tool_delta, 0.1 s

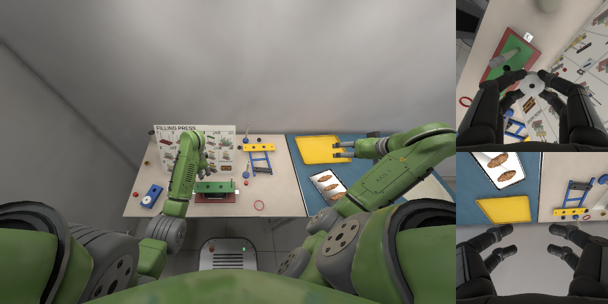R 462 498 340, -2 87 50, -100 -2 -1, 53, tips 18 -36 137, 18 33 133, -18 33 132, -18 -33 132. L -135 693 346, -1 100 0, -57 -1 82, 16, tips 19 16 146, 18 -16 145, -18 -18 146, -18 18 146. Base. Camera 1676, 0 83 56, 100 0 0

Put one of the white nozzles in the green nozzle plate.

R501500499500500500497t500503495i500500499m500500500r500500500 L500455511500499515485t499489495i501517493m501519492r501482493 B500500500
